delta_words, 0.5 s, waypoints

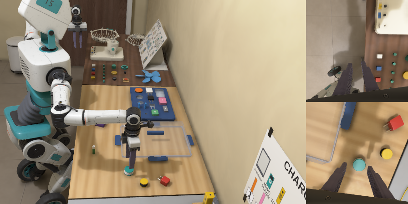R -5 1021 1053, 0 100 1, 27 1 -96, 60. L -449 930 2081, 0 100 1, 96 0 28, 26. Base. Camera 1091, 5 55 84, 100 -10 0

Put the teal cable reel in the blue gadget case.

R down 22 near 8 tipnear 1 L right 0 B500500500
